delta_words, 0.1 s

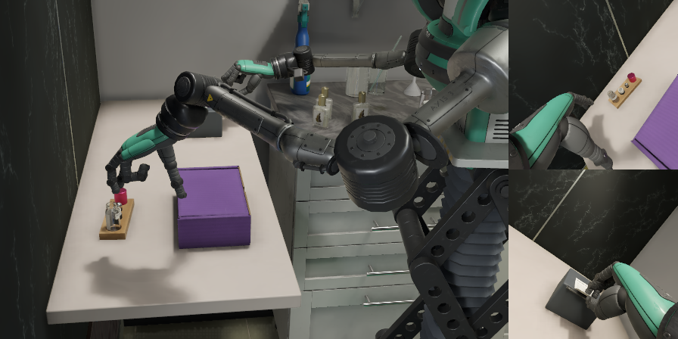R -60 564 1620, -62 78 -8, -78 -62 -8, 0, tips 15 39 123, 23 52 125, 6 52 124, -11 43 56, -22 42 51. L -176 517 989, 1 100 1, 97 0 -24, 96, tips 15 12 123, 23 -106 124, 6 -106 126, -10 -40 66, -21 -39 60. Base. Camera 660, 1 44 90, 100 -2 0

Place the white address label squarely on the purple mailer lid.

R right 3 up 20 tipaway 0t501505498i499495498m500498499r500499500l500500500 L right 1 up 2 away 6 tipleft 1t500499501i500500500m500500500r500500500l501500499 B500500500
